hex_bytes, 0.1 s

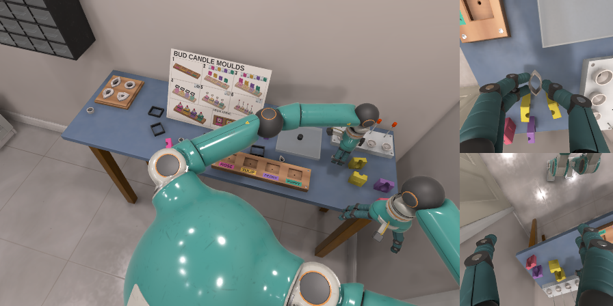R 398 719 233, 0 100 0, -76 0 65, 126, tips 0 -75 146, 12 74 147, -12 74 147. L 431 843 555, 0 100 1, 44 -1 90, 16, tips 0 16 146, 12 -17 146, -12 -16 146. Base. Camera 929, 2 83 56, 100 -3 0

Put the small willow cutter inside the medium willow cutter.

800800800800800800000800800800800800800800800800800800800800800800FDA8008008008008008008008008007C1885800
